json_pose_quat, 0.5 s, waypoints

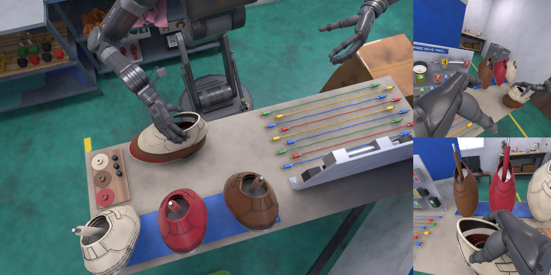R 414 -276 196, 15 63 -76, 97 -24 -1, 87, tips 15 -1 125, 21 98 126, 4 103 126, -12 111 119, -28 104 102. L 391 217 379, -19 -83 -53, -96 26 -7, 96, tips 16 12 123, 21 -102 125, 3 -106 126, -13 -107 122, -27 -102 104. Base. Camera 808 -312 993, -37 10 -92, 33 94 -2
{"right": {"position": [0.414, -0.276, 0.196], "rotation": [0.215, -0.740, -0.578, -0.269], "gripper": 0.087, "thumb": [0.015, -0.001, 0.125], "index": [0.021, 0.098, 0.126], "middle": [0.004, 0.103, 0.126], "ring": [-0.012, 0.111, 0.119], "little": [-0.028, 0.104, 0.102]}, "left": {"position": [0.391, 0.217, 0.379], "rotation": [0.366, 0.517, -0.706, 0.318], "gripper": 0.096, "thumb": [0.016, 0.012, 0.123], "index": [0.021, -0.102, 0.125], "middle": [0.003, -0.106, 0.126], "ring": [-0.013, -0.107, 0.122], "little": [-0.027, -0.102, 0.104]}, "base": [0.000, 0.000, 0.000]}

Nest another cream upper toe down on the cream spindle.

{"right": {"position": [0.412, -0.284, 0.208], "rotation": [0.234, -0.731, -0.571, -0.292], "gripper": 0.068, "thumb": [0.015, 0.017, 0.126], "index": [0.020, 0.087, 0.128], "middle": [0.004, 0.096, 0.127], "little": [-0.028, 0.102, 0.104]}, "left": {"position": [0.390, 0.217, 0.379], "thumb": [0.015, 0.012, 0.123], "index": [0.021, -0.105, 0.125], "ring": [-0.013, -0.106, 0.122], "little": [-0.028, -0.104, 0.102]}}
